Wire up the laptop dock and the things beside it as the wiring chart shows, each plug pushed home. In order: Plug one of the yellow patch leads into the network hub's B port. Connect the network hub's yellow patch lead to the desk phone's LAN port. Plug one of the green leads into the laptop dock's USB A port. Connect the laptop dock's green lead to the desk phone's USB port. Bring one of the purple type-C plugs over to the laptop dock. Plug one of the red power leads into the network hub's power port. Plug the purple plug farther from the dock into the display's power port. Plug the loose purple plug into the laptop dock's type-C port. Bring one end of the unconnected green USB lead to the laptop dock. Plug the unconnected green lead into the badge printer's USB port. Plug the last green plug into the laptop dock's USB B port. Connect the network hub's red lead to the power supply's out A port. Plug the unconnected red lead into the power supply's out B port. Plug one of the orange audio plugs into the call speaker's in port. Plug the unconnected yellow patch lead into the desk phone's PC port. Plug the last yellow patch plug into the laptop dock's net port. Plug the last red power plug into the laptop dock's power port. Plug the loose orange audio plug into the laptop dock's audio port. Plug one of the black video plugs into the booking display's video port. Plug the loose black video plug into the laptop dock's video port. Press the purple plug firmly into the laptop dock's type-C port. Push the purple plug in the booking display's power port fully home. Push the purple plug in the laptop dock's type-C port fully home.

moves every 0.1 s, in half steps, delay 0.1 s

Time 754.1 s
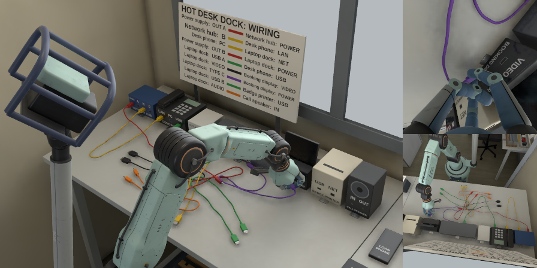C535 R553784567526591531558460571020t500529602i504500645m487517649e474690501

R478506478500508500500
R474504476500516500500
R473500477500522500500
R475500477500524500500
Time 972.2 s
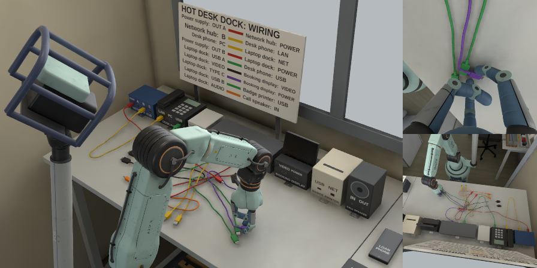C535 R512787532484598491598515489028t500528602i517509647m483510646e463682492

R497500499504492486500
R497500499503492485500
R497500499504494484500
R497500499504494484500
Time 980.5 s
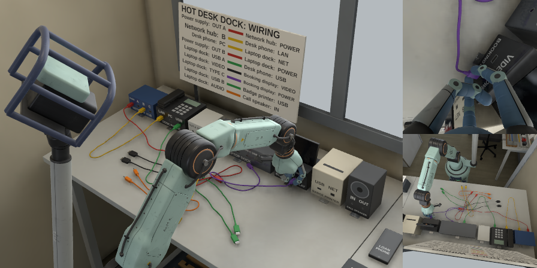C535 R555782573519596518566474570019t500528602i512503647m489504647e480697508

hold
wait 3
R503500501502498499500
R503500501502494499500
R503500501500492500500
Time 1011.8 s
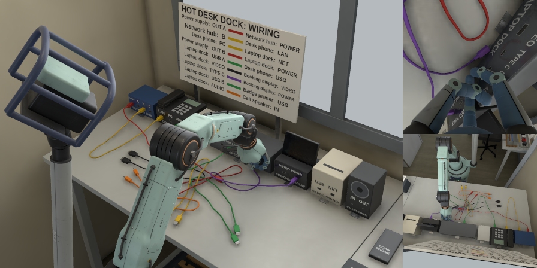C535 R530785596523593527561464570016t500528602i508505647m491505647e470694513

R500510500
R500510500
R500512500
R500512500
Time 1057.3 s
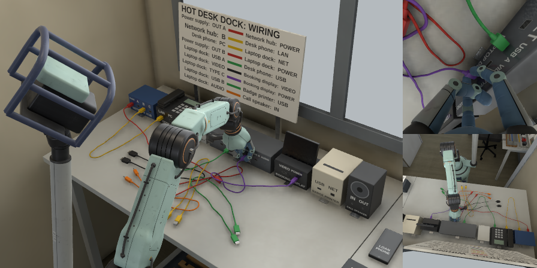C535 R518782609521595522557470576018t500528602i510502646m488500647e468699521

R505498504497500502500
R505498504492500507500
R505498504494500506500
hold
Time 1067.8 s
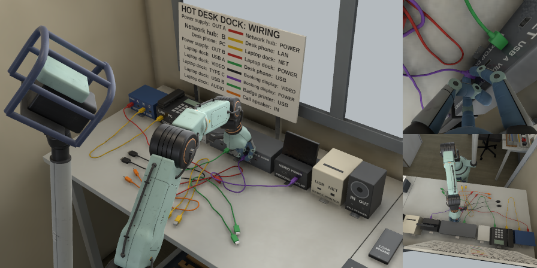C535 R519782609520596520558472577018t500528602i510502646m487500647e469701522

hold
hold
hold
R505498504497500502500
R505498504494500506500
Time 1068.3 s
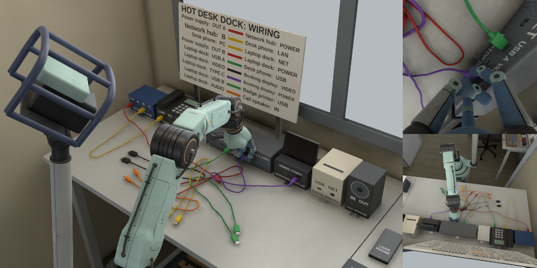C535 R519782609519596519558473577018t500528602i510502646m487500647e469701522

R506498506494500506500
R505498504495500503500
R505500504502500496500
R502502503511500491500
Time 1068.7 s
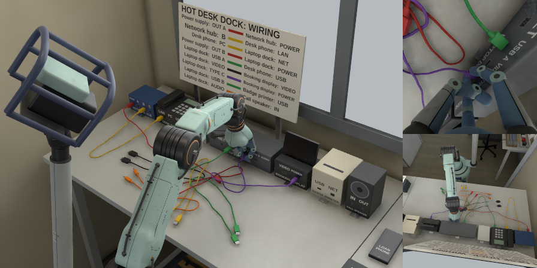C535 R519782609516598515559478578018t500528602i510502646m487499647e470704524

R502502503515500489500
R502502503513500490500
R505500504503500498500
R506498506492500507500
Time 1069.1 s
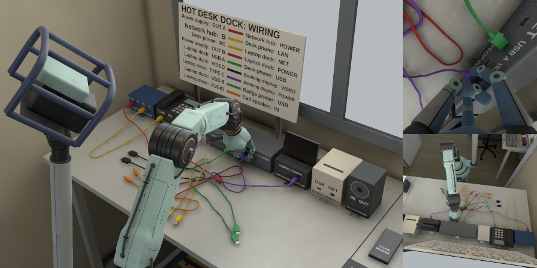C535 R519782609522595523557468576018t500528602i510502646m487500647e468699521

R507498508487500510500
R506496506489500509500
R505498504498500501500
R505502504509500492500
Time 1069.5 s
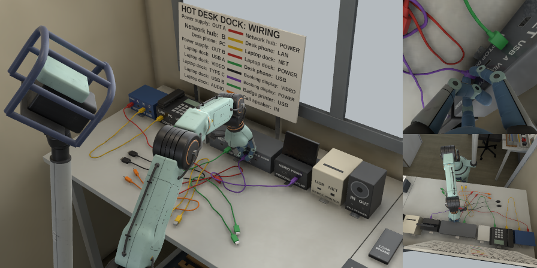C535 R519781609516597515559478578018t500528602i510502646m487499647e470703524

R502504503515500489500
R502504503513500490500
R503500505504500495500
R503500505497498502500
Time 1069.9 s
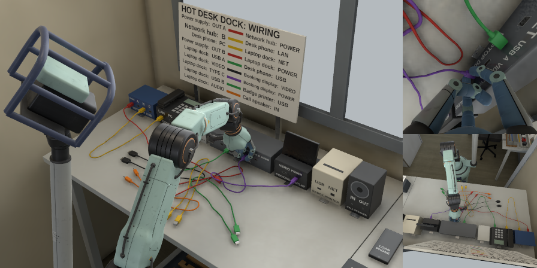C535 R519782609523595523557468575018t500528602i510501646m487499647e468699521

R506500506496498505500
R505498504496500505500
hold
hold
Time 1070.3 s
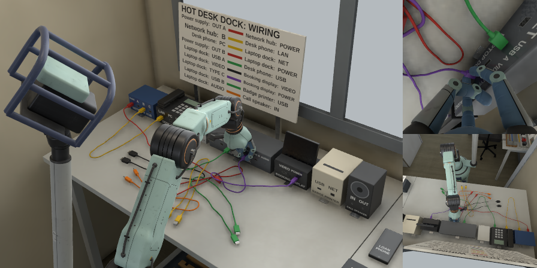C535 R519782609519596519558473577018t500528602i510501646m487499647e469701522

hold
hold
hold
R502500503
R501500502
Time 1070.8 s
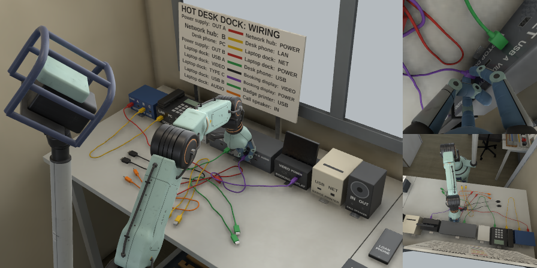C535 R519782609519596519558473577018t500528602i510501646m487499647e469701522

R500500500
R499498498
R499498498
R499500498
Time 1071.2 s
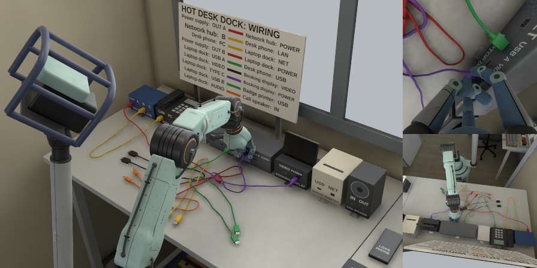C535 R518782609519596520558473577018t500528602i510503646m487501648e468700522

R499500498
R499498498
R499498498
R499500498
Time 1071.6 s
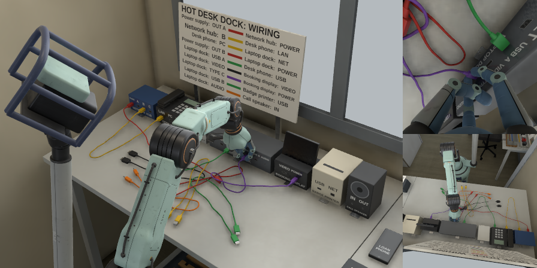C535 R518782608519596520558473577019t500528602i510505647m487503648e468700521

hold
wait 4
R499500498
R496500498
hold
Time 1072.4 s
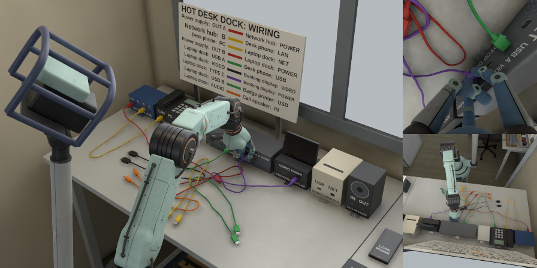C535 R518782608519596520558472577020t500528602i510506647m487504648e468699521

R498498497
hold
hold
hold
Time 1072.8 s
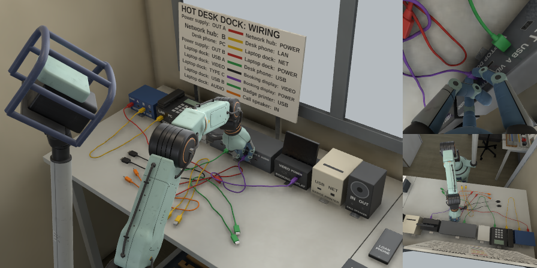C535 R518782608519596520558473577021t500528602i510508647m487506649e468699520

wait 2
Ri508505500m497502500
Ri512507499m496502500
Rm495503500
Ri506503500
Ri499498501m500501500
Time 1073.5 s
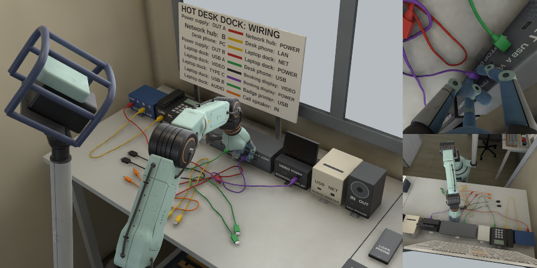C535 R517782608519596520558472577031t500528602i520514646m483508649e468699520

Ri496496501m501500499
Rm502500498
Ri498498499
Rm500501499
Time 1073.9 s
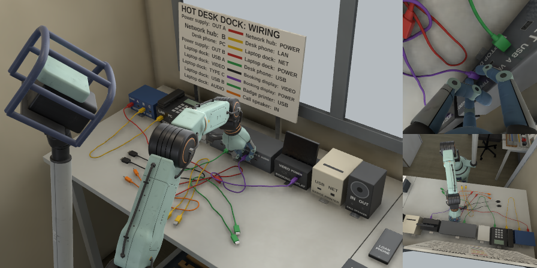C535 R517782608519596520558472577028t500528602i517510647m484508647e468699520

hold
hold
hold
R495486496
R489468485500502500500
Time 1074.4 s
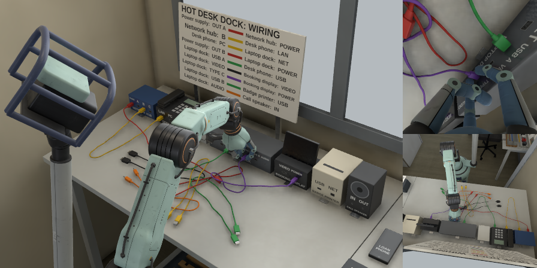C535 R517781607519596520558473577028t500528602i517510646m484509647e468699520

R479452464498508501500
R473446442498516501500
R476458426499536503500
R483472420498556504500
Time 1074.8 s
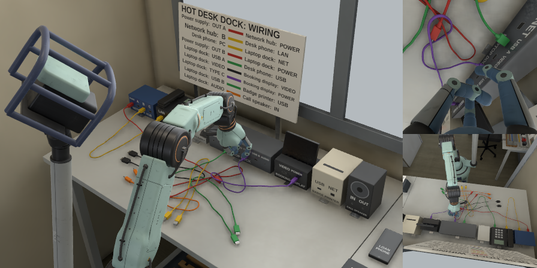C535 R513771598521596518565473571028t500528602i517510646m484509647e464692513

R492486426497568506500
R496492430497574506500
R498496434497576506500
R498496437498576508500
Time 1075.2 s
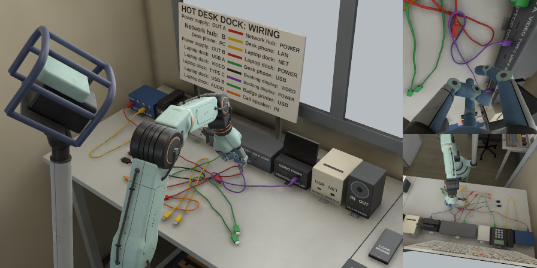C535 R511768581523597505593477529028t500528602i517510646m484509647e460685503

R497498439500576507500
R498500441501576506500
R498500441501576506500
R498500441501578506500
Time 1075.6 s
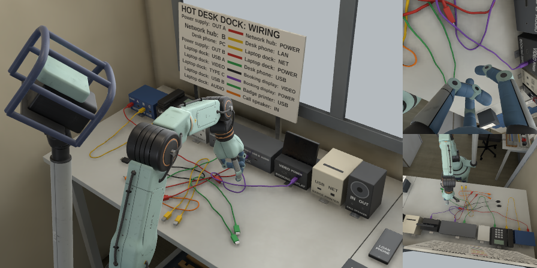C535 R510768567517598494595482473028t500528602i517510646m484509647e459683499

R499502438503578505500
R498504437505576504500
R497506435505574504500
R497510432505572504500
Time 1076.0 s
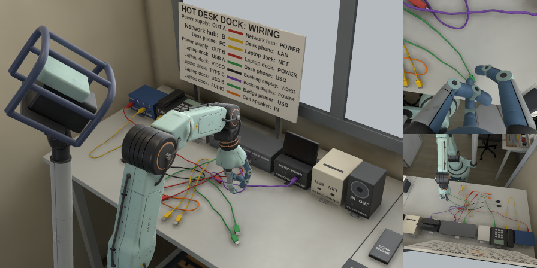C535 R509768554508599490564487424028t500528602i517510646m484509647e457680493

R497520428504570502500
R498530425503566501500
R498542434503546501500
R498550448503526501500
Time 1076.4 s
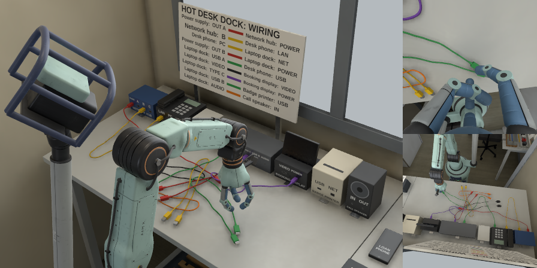C535 R508774538502600491519491402028t500528602i517510646m484509647e453678486

R498542469500512500500
R498528485
R500514496
R500504500
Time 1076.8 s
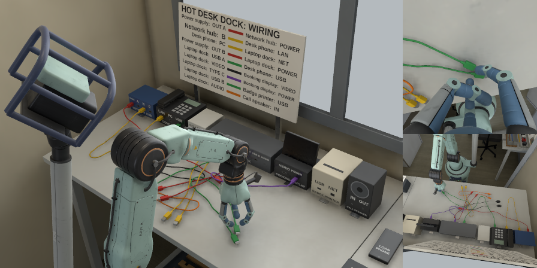C535 R507782532500600491511491401028t500528602i517510646m484509647e453677484

hold
hold
Ri501501500m498501500
hold
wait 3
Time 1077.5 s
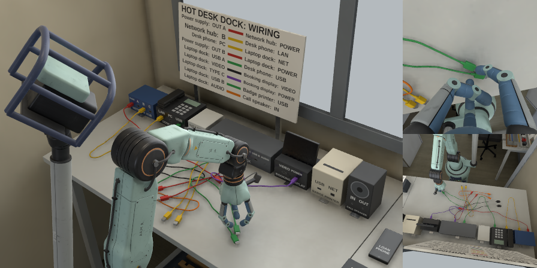C535 R507782532501600491511491401030t500528602i518511646m482510647e453677485

hold
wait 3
R501502502
R500504504
R500506507
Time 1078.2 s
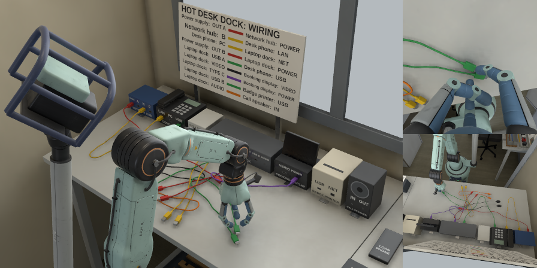C535 R507782532501600491511491401030t500528602i518511646m482510647e453677485

R500508507502500499500
R500508507
R500506507
R501506509
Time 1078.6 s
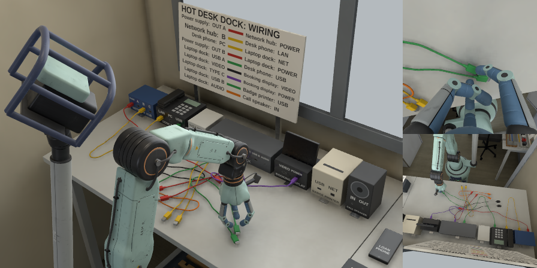C535 R507784534501600491511491401030t500528602i518511646m482510647e454678486

R500506507
R500506507
R500506507
R500506507
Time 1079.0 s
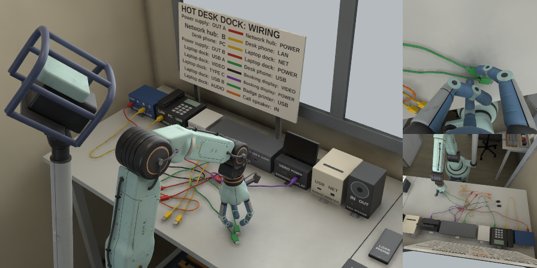C535 R507785535501600491511491401030t500528602i518511646m482510647e455678487

R500506507
R500508504
R499510503
R500510500
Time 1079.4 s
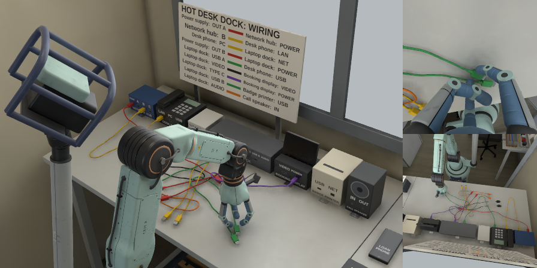C535 R507787537501600491511491401030t500528602i518511646m482510647e456679488

R500510500
R500510500
R500510500
R500512500
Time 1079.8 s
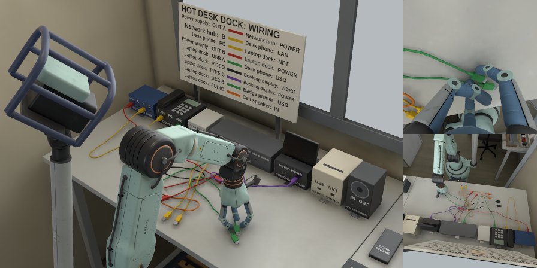C535 R507789537501600492511491401030t500528602i518511646m482510647e457679489

R500500500
Ri501500501
Rm500501501
R500500500
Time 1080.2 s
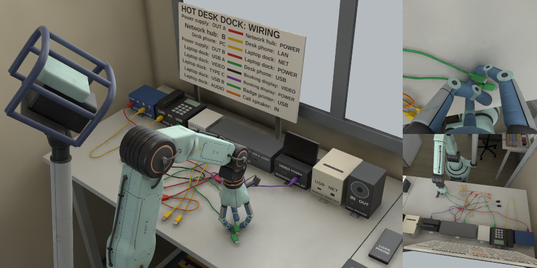C535 R507789537501600491511491401031t500528602i518511647m482510646e457679489

Ri500499500
hold
hold
R501500495i499500500
R502498492m499501500
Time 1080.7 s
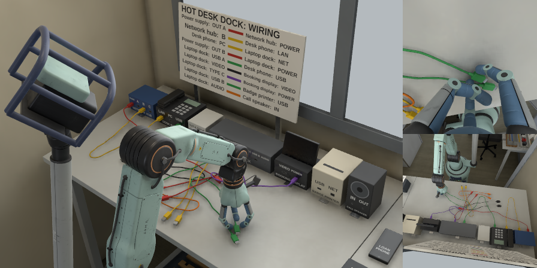C535 R507789537501600492511491401031t500528602i519510647m482510647e457679489

hold
R499500498
Rm500499500
hold
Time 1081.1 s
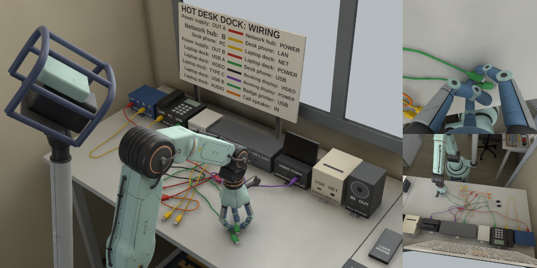C535 R507789536501600492511492401031t500528602i518510647m481511647e456679489

Ri492496500m509495500
hold
hold
Ri491495498m509495498
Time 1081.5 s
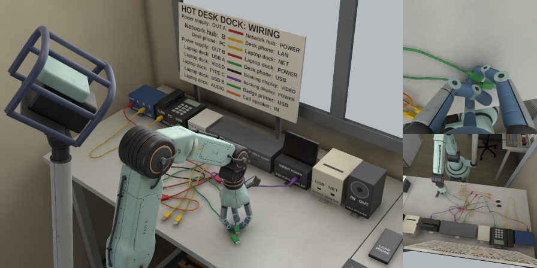C535 R507789535501600492511491401025t500528602i515508648m485508648e456679489

Ri488494496m513494496
Ri484493493m517493493
Ri481495490m519493490
Ri479497488m521495488
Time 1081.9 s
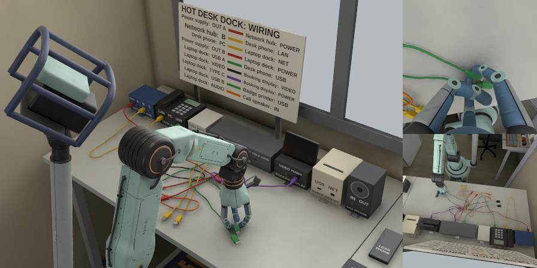C535 R507788535501600491511491401022t500528602i514504649m486505649e456679488

Ri477500488m522498488
Ri475503488m523501488
R500500500
hold
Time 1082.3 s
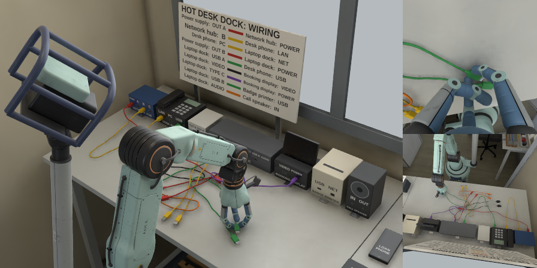C535 R507789536501600492511491401022t500528602i513505647m486504647e456679489

hold
hold
R501484502
R505468504500496500500
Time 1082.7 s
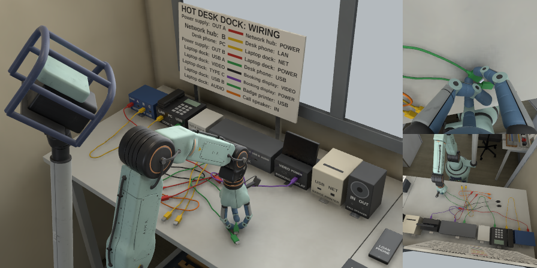C535 R507789536501600492511491401023t500528602i512509648m486505648e456679489

R514454515500478500500
R521450527500456500500
R527458538499438498500
R530476543499428498500
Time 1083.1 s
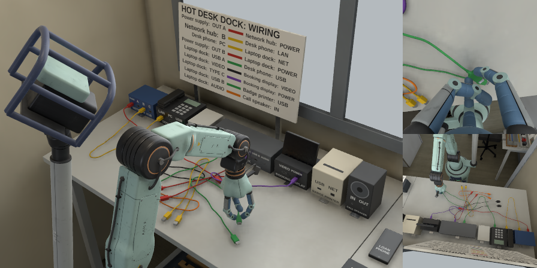C535 R510779539503600492528492404023t500528602i512510648m486505648e455678487

R529488546500422500500
R523492544500422500500
R520494542500422500500
R518496543500420500500
